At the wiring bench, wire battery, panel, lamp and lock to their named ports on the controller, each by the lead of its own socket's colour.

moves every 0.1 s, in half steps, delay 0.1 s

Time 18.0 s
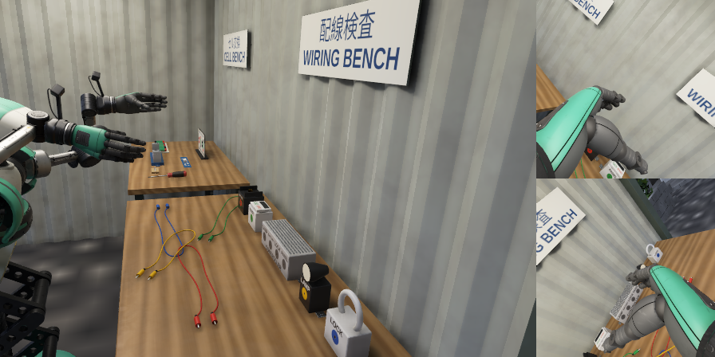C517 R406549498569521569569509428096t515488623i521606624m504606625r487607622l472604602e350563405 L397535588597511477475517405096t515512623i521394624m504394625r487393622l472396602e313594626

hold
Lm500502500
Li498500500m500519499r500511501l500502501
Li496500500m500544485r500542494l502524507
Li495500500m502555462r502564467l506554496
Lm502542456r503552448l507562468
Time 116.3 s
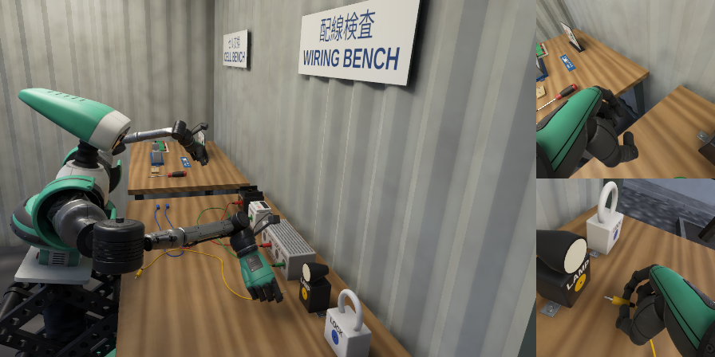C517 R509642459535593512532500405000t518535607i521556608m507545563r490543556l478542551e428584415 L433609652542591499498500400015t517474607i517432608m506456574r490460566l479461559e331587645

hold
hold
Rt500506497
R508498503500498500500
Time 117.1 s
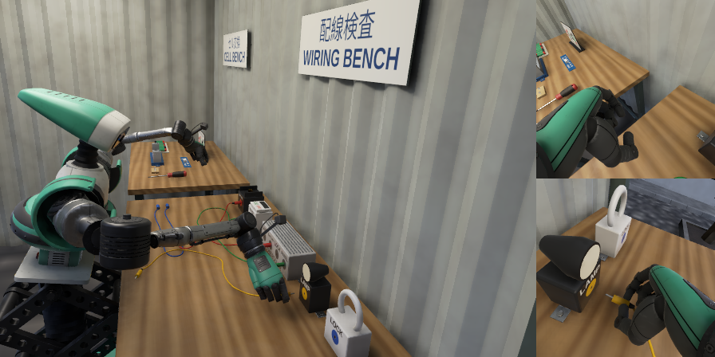C517 R516643460535593513534501406001t520535606i519556608m507545563r490543556l478542551e431583418 L433609652542591499498500400015t517474607i517432608m506456574r490460566l479461559e331587645

R520498504500498500500t500507497
Rt500506498i500495497
R500498500
hold
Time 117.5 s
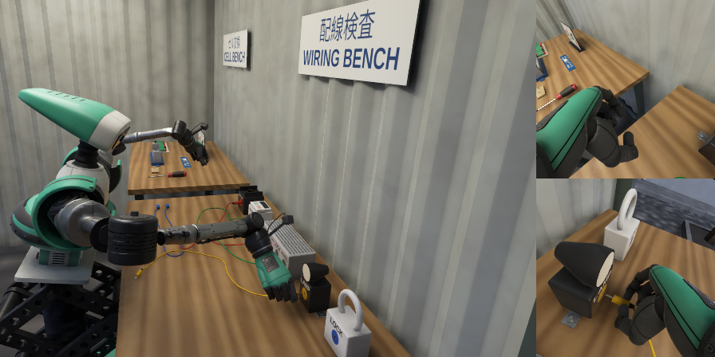C517 R519642461534593513535501406001t519535607i519556608m507545563r490543556l478542551e433583420 L433609652542591499498500400015t517474607i517432608m506456574r490460566l479461559e331587645

hold
R502500499
R504502500
R507502501
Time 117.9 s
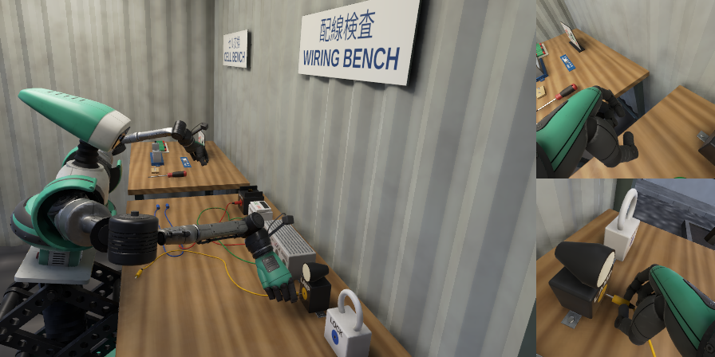C517 R520643461535593513535501406001t519535607i519556608m507545563r490543556l478542551e433583420 L433609652542591499498500400015t517474607i517432608m506456574r490460566l479461559e331587645

R510500502
R511498504
R511498504
R508500503
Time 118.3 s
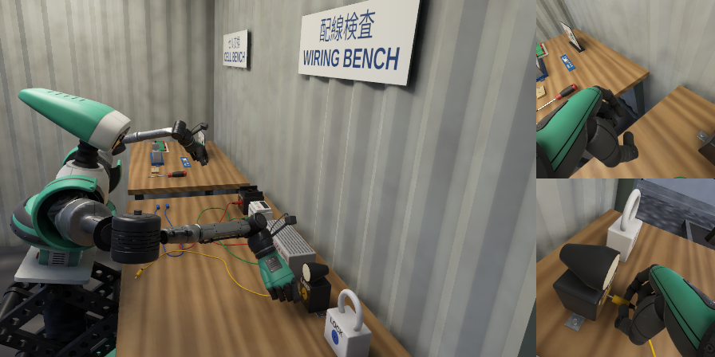C517 R521643462535593513535501406001t519535607i519556608m507545563r490543556l478542551e434583421 L433609652542591499498500400015t517474607i517432608m506456574r490460566l479461559e331587645

hold
Rt501507497i501494497
Rt501508496i501493496
Rt502510495i502491495
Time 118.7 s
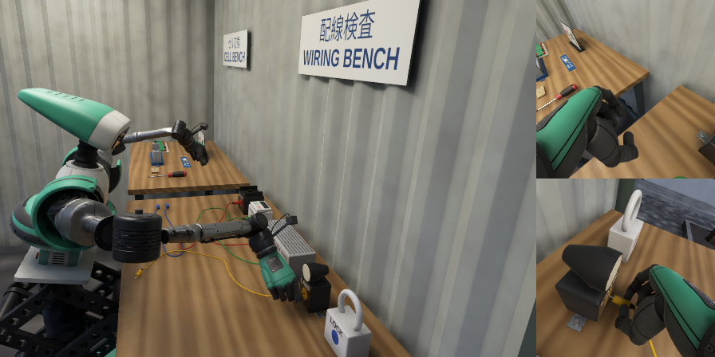C517 R522643462535593514535501406001t519535607i519556608m507545563r490543556l478542551e435583422 L433609652542591499498500400015t517474607i517432608m506456574r490460566l479461559e331587645

Rt502514492i503487492m500500501l500499500
R503498501500502500500t503521486i505481486r500500501
R507498501500506500500t503524484i505478483
R513498505500510500500t503524484
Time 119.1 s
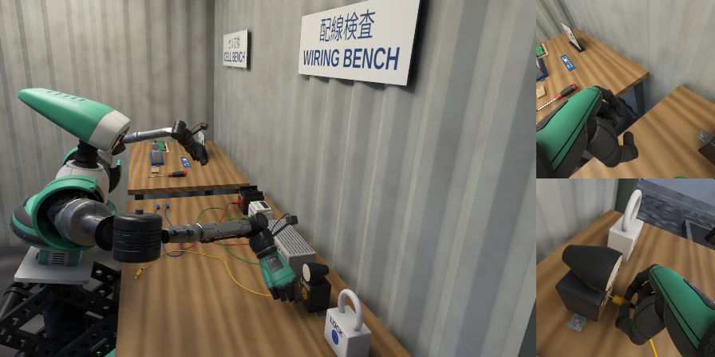C517 R522643462535593513534501406000t519536606i519556608m507545563r490543556l478541551e435583422 L433609652542591499498500400015t517474607i517432608m506456574r490460566l479461559e331587645

R517500508500516500500r500500499
R518500511499518498500m500500499
R521498512501516497500i506477482
R522498510500512500500
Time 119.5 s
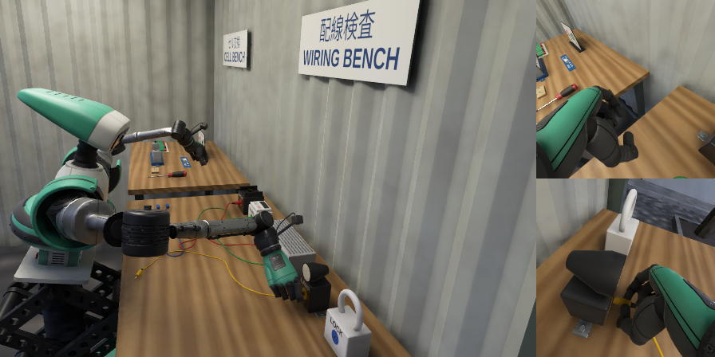C517 R524643463536593509523501403000t517536606i519556608m507545563r490543556l478541551e439582428 L433608652542591499498500400015t517474607i517432608m506456574r490460566l479461559e331587645

R519498507
hold
hold
R510498502502488499500
